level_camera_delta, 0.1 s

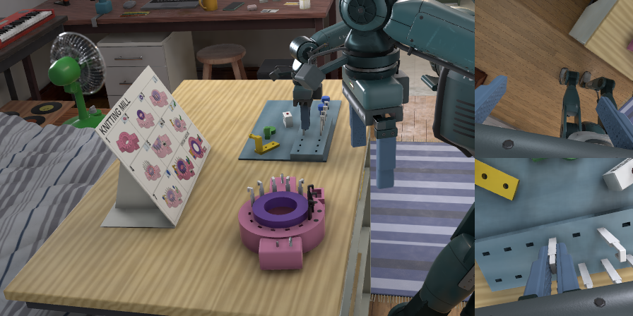R 113 744 1603, -3 100 0, 23 0 97, 8. L 138 413 766, 0 100 0, -11 0 99, 110. Base. Camera 800, -5 46 89, 100 10 0

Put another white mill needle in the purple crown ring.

R500488500500500500497 B500500500
